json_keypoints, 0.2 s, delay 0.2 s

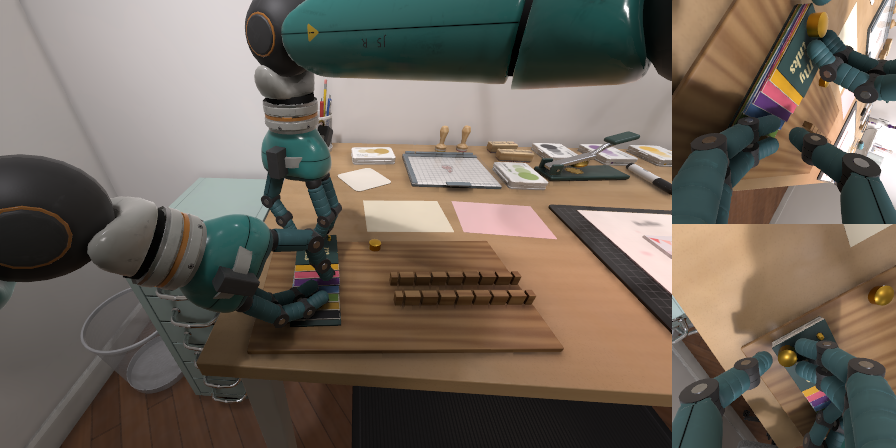R 523 42 46, 0 0 -100, -44 -90 0, 20, tips 0 -19 146, 12 18 147, -12 18 146. L 424 16 43, 39 -66 -65, 42 -50 76, 8, tips 0 13 145, 12 -12 146, -12 -12 147. Base. Head -1 35. Camera 195 -2 285, 82 -1 -57, -2 -100 0
{"right": {"points": [523.4, 42.2, 165.7, 532.3, 60.0, 45.6, 514.6, 23.6, 45.7], "thumb": [0.0, -19.3, 145.6], "index": [11.5, 18.3, 146.9], "middle": [-11.5, 18.1, 146.5]}, "left": {"points": [378.0, 95.4, 120.3, 430.1, 9.3, 53.5, 418.3, 23.2, 32.2], "thumb": [0.0, 13.3, 145.2], "index": [11.5, -11.6, 146.2], "middle": [-11.5, -12.0, 146.7]}, "base": [0.0, 0.0, 0.000], "head": [-0.017, 0.610]}

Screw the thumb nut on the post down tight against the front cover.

{"right": {"points": [521.1, 41.4, 166.2, 511.1, 58.6, 46.2, 531.2, 23.5, 46.3], "thumb": [0.0, -19.1, 145.6], "index": [11.5, 18.0, 146.9], "middle": [-11.5, 18.2, 146.4]}, "left": {"points": [378.1, 95.6, 118.1, 430.8, 8.5, 52.6, 417.6, 24.0, 28.9], "thumb": [0.0, 13.4, 145.0], "index": [11.5, -18.1, 148.1], "middle": [-11.5, -12.6, 146.3]}, "base": [-0.2, -0.2, 0.000]}
